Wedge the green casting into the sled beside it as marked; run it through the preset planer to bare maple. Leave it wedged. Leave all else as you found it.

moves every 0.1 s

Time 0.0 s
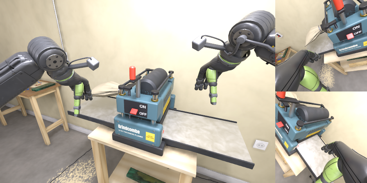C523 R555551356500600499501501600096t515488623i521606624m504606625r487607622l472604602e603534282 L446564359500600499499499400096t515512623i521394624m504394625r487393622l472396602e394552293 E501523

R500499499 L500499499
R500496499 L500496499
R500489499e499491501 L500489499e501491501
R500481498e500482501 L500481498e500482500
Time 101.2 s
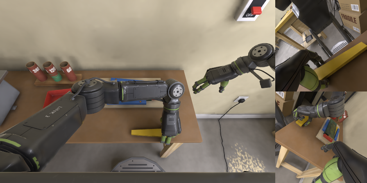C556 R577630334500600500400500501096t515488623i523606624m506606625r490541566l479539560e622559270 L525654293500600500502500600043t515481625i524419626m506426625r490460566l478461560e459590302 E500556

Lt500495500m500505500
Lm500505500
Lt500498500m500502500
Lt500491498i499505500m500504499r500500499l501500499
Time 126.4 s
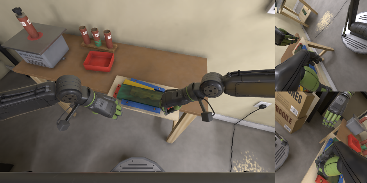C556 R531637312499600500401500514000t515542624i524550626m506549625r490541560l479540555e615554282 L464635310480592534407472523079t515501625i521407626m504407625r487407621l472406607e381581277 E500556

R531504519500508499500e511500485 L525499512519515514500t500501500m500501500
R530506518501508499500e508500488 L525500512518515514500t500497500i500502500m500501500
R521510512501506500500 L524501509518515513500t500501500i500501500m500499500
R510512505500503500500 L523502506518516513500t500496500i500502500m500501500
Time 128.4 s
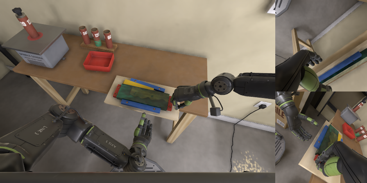C556 R543643320500600500403500525000t515542624i524550626m506549625r490541560l479540555e618556277 L504653310526486596497401486076t515499625i521408626m504407625r487407621l472406607e432609290 E500556

hold
L499499500
hold
R498499499
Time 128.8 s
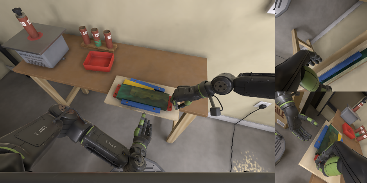C556 R543643320500600500403500525000t515542624i524550626m506549625r490541560l479540555e618556277 L504653310526486596497401486076t515499625i521408626m504407625r487407621l472406607e432609290 E500556

R497498499
hold
hold
L500499499
hold
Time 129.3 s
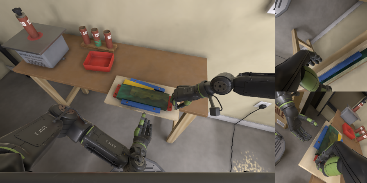C556 R543643320500600500403500525000t515542624i524550626m506549625r490541560l479540555e618556278 L504653310526486596497401486076t515499625i521408626m504407625r487407621l472406607e432609290 E500556

R500501499 L501499502t500496500i500504500m500505500r500505500l500510502
R501505499500501500500 L504499510500500499500e498502498
R502509499 L508499517t500496500i500504500m500505500r500505500l500509501e498503496
R502511499 L508500520t500496500i500504500m500505500r500505500l500505500
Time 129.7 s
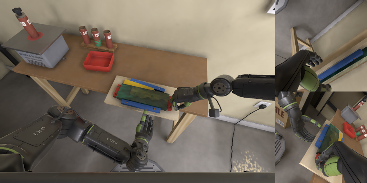C556 R544646320500600500403500526000t515542624i524550626m506549625r490541560l479540555e618557278 L507653316526486596496401486068t515495625i521412626m504412625r487412621l472416609e431610289 E500556

R502510499500501499500 L507500521t500496500i500504500m500505500r500505500l500505500
R501509500 L506499521500500500500t500496500i500504500m500505500r500505500l500505500
R500509499 L505499521t500496500i500504500m500505500r500505500l500505500
R499508499 L504499521t500496500i500505500m500505500r500505500l500505500
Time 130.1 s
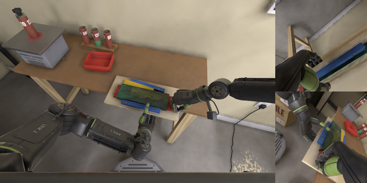C556 R545650320501600499404501527000t515542624i524550626m506549625r490541560l479540555e617559279 L509654325525486596496401486057t515490625i521417626m504419625r487418621l472423609e433608291 E500556

R499506499 L504499518t500496500i500505500m500505500r500505500l500505500
L502498509t500496500i500505500m500505500r500505500l500505500
Rt500504499i499498499 L500498502t500496500i500505500m500505500r500505500l500505500
Rt502517493i498492496m500493496 Lt500496500i500505500m500505500r500505500l500505500
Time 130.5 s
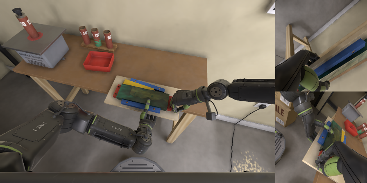C556 R544651320500600500404500527000t515542624i523550625m506549624r490541560l479540555e617560279 L510653329526486596496401486046t515485625i521423626m504425625r487424621l472429609e434606292 E500556

R500501499500500500500t504529486i496486493m499487492r499500499l500500499 Lt500495500i500505500m500505500r500505500l500505500
Rt504531483i495484492m498485491r499501498l500501498 Lt500495500i500506500m500505500r500505500l500505500
Rr500501497 Lt500495500i500506500m500505500r500505500l500501500
Rl501501498 Lt500495500i500506500m499500500r500505500
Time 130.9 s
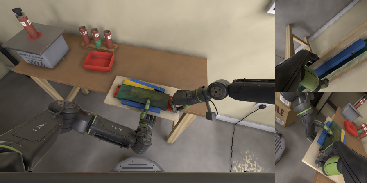C556 R544651320500600500404500527000t516547622i525549625m506547624r490542558l478541553e617560279 L510654329526486596496401487035t515480625i521429626m504429626r487430622l472432609e434606292 E500556

Rt504527485r500501498l500501498 Lt500495500i500501500m500499500r500502500l501499500
Rm498487492 Lt500494500r500499500
Rt503526485i494486493r499501498 Lt500494499i500505499m500503500r500501500l500501500
Rt502518490i496490495m498492495r500501498l500501498 Lt501484496i500512497m500506498r500503499l500501500
Rt500510495i497494498m498496498r500501498 Lt502473491i499519495m500510497r501506499l500502500
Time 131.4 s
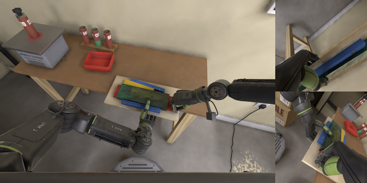C556 R545651320500600500404500527000t515550621i525548624m503545622r490543555l478542550e617560279 L510654329526486596496401487031t516476625i521430626m504429625r487430622l472432609e434606292 E500556

Rt499501499i499498500m500501501r500501498l500501498 Lt503466487i499522493m500511496r501507498l501503500
Rt499492502i499502501m502505503
Ri500502501r500499502l501499502 Lt503466487i499522493m500511497
Rr500498504l501498504 L500496499m501511497l500503499
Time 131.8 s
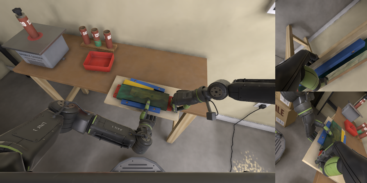C556 R545651320500600500404500527000t515548621i525549625m505546623r490543555l478542550e617560279 L510654329526486596497401487030t516475624i521431626m504430625r488431622l473432610e434606292 E500556

Rt498494501i501502501m500504502r500498505l501498504 L500491499
R499497499 L500486499
R499491498t497494501r500500502l501499502 L500480499t503468488i499524493
R500485497m499505502 L501475500t503468487i499523493r500505499l500503500
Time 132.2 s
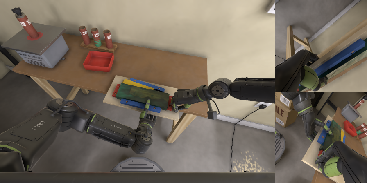C556 R544648319500600500404500527000t515547620i525549625m505545623r490542559l479540554e617559277 L510650328526488596498401488030t515474624i521429626m504428626r488429622l472431609e433605293 E500556

R500481497i501503501m499505503r500500501 L501472500t503467487
R499477498t497494501i502503501 L500470500i500523493r500505499l500503500
R499473498t497494501i502504501m499506503 L500467500m500513496
R499471498 L500465501
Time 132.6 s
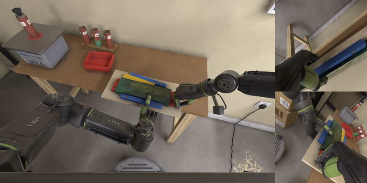C556 R545638320500600500404500527000t515546619i525548625m504545623r490541560l479540555e620555274 L510638328526488596498401488030t515473624i521429626m504428626r487428622l472430609e431602296 E500556

R499470498t496494501e504487493 L500464500e499487510
R499471498e503487494 L500465500e500487510
R499473497t496494501 L500467500e500488508
R499476497 L500471500
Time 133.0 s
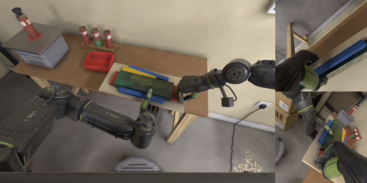C556 R544625320500600500404500527000t515545619i525548625m504545623r490541560l479540555e622550271 L510626328526488596498401488030t515473624i522429626m504428626r487428622l472430609e431596299 E500556

R499479498t496494501i503506501 L500475500
R499486498m499507504 L499481499r500505499
R499493497i503506502
L499494500
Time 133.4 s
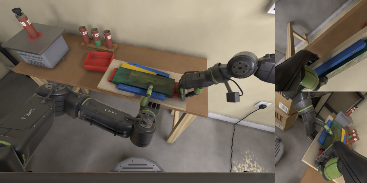C556 R545620320500600500404500527000t512541620i526549625m503550626r490541560l479540555e622548269 L510621328526488596498401488030t515473624i522428626m504428626r487428622l472430609e431594301 E500556

Rt498502500i501503501m499500500r500500501
Rt501516494i498495498m499493495
Rt503527487i496489494m500487491r500500499l500500499
Rt504525487i495488494m500487492r500500497l500501498
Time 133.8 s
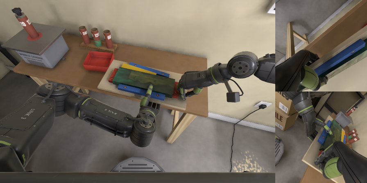C556 R545620320500600500404500527000t514547619i524544623m506549625r490541560l479540554e622548269 L510621328526488596498401488030t515473624i522428626m504428626r487428622l472430609e431594301 E500556

Ri496493496 E490497
Rt500522486i497494497m495488493r500501497l500501498 E469490
Ri498495497l500501498 E439481
Rt501521486 E407470
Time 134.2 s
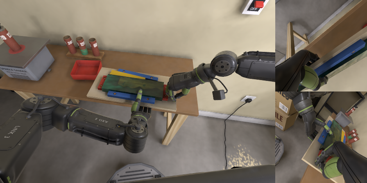C553 R530621325500600500401500512000t515546619i524544623m508549624r490542557l478542551e615549287 L495622329511488599499401488030t515473624i522428626m504427626r487428622l472430609e421595289 E491553

Rt501520486i499495498r499501499 E378461
Rt501520485i499495498m495489493 E357454
Rm494492496 E346450
Rt500520486i500496498 E344449
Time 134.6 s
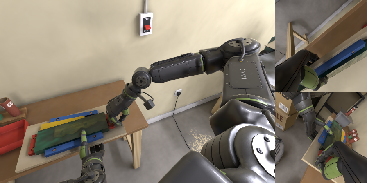C542 R470625325500600500412500453000t514547617i524543623m504549624r490543556l478542551e561553342 L439626308453488587506401490030t515473624i522428626m504427626r487428622l472430609e400599233 E456542

Ri500497499m495493496 E353452
R501501498t501512492 Lr501505499 E370458
Rt501504498 E396466
Ri501498499 E429477
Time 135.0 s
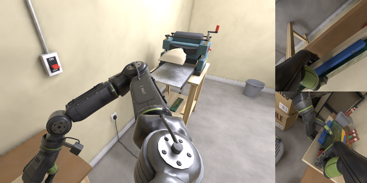C532 R423629296500600500449500414000t513558610i524542623m503545622r490543556l478542551e492557358 L406630265414488550511401495030t515473624i521428626m504427626r488428622l472430609e412603181 E425532

Lr500505499
hold
hold
Ri502498499
Rm499496499
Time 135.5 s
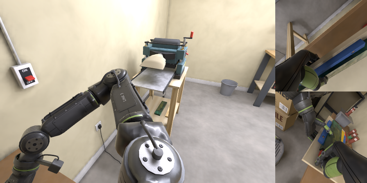C530 R417630289500600500457500410000t513559610i524542622m503545622r490543556l478542551e480558357 L403631256410488542511401495030t515473624i521428626m504427626r487428622l472430609e416604174 E420530

Rt500504499
hold
Ri502498498
Rt499497502i503501500m499498499r500501498l500501498 B499499501
Rt498490505i504505502m500501501 B496495503
Rt498483508i505508504m500505503r500501498 Ll501503500 B491490507
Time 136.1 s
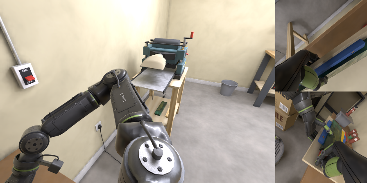C530 R417630289500600500457500410000t513558612i524543622m503546623r490544555l478543550e481558357 L403631257410488542511401495030t515473624i521428626m504427626r487428622l472430609e417604174 E420530

Rt497480509i505510505m501507505 B486484511
Rr500499502l501499502 B482479514
Rr500498504l501498504 Ll500503499 B478475517
Ri502504501m500503501r500498504l501498504 Lt504468487 B475471520
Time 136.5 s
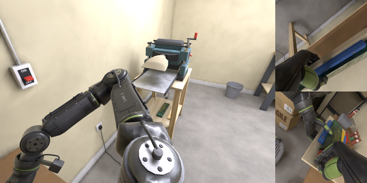C530 R417630289500600500457500410000t512541620i527550626m504550627r490543556l478542551e481558357 L403631256410488542511401496030t515473624i522428626m504427626r487427622l473430610e416604174 E420530

Rt500505499i500499499m500499498r500499504l501499503 B471466523
Rt503520493i497493496m500492494r500500502 Ll499502500 B468462526
Rt506531486i495488494m499486490r500501500l501500500 B465458528
Rt504523490i496491496m501489493r500501497l500501498 B462455530
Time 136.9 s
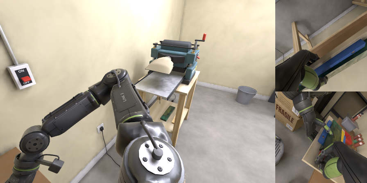C530 R417630289500600500457500410000t514547619i525545623m504549625r490542560l479541554e481558357 L403631257410488542511401496030t516473624i522428626m504427626r487427622l472430609e416604174 E420530

Rt501512495i498498499m500493496 Ll500503500 B460452532
Rt498503498i500501501m496497499l500500498 B458449534
Rt498495501i501505503m496501502r500501498l500501498 B456447536
Rt499493502i502506503m500502502 B455446537
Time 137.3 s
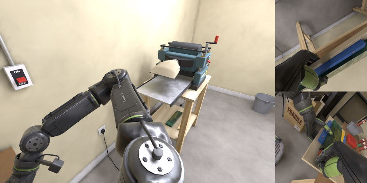C530 R417630289500600500457500410000t514546620i525545624m504549625r490543557l478541551e480558357 L403631257410488542511401496030t516473624i522428626m504427626r487427622l472430609e416604174 E420530

Rr500500501l500500501 B454444538
Rr500499503l501499503 B453443538
Rl501498503 B453443538
Rr500499502l501499502 B454444537
